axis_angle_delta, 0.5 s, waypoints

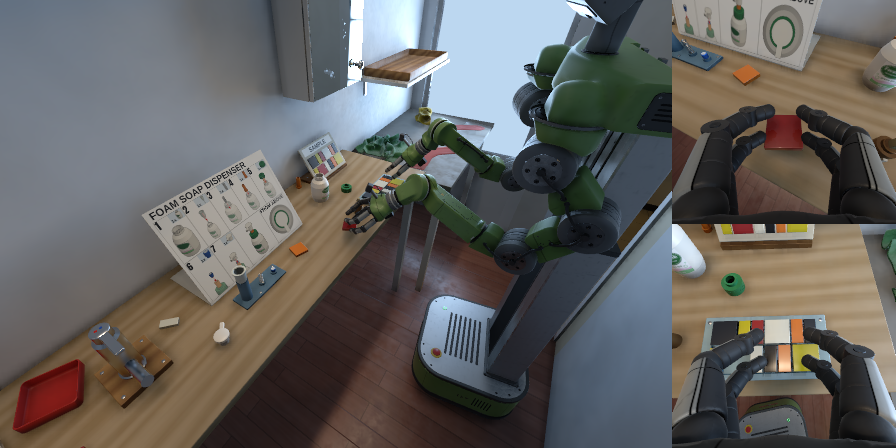R 489 -173 94, 62 -12 -78, -18 -98 1, 43, tips 18 -30 147, 18 29 147, -18 29 147, -18 -30 147. L 539 178 76, 79 21 -58, 25 -97 0, 22, tips 18 20 145, 18 -18 143, -18 -29 146, -18 29 146. Base. Camera 253 918 712, 32 -70 -63, -91 -40 -2

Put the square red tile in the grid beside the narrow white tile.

right position: 5.1 -3.3 10.0; rotation: -0.07 -0.99 0.16 3.5; gripper: 4.3; thumb: 0.0 0.0 0.0; index: 0.0 0.0 0.0; middle: 0.0 -0.1 0.0; ring: 0.0 0.0 0.0
left position: -2.8 -11.5 5.2; rotation: -0.08 0.57 -0.82 13.2; gripper: 2.2; thumb: 0.0 0.0 0.0; index: 0.0 0.0 0.0; middle: 0.0 1.2 -0.3; ring: 0.0 -1.3 -0.3
base: 0.0 0.0 0.0
